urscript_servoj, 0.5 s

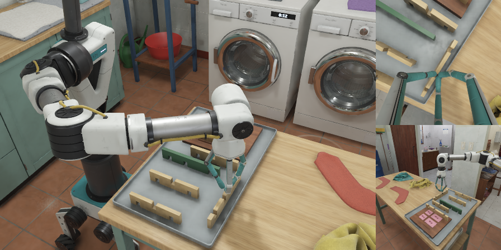R joints 114 37 -104 77 -79 88 -140, 653 -170 71, 0 0 -100, 100 -3 0, 3, tips 0 -12 196, 6 3 195, -5 3 195. Torso joints 218. Base. Camera 902 -824 857, -38 68 -62, 89 46 -4
servoj([1.9837, 0.6527, -1.8065, 1.3380, -1.3723, 1.5292, -2.4508])
rq_move(250)
set_thumb([0.000, -0.012, 0.196])
set_index([0.006, 0.003, 0.195])
set_middle([-0.005, 0.003, 0.195])
set_torso([0.218])
set_base([0.000, 0.000, 0.0000])

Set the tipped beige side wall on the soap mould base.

servoj([1.9808, 0.6504, -1.8065, 1.3336, -1.3731, 1.5276, -2.4482])
rq_move(212)
set_thumb([0.000, -0.021, 0.200])
set_index([0.019, 0.011, 0.200])
set_middle([-0.019, 0.010, 0.200])
set_base([0.000, 0.000, -0.0001])
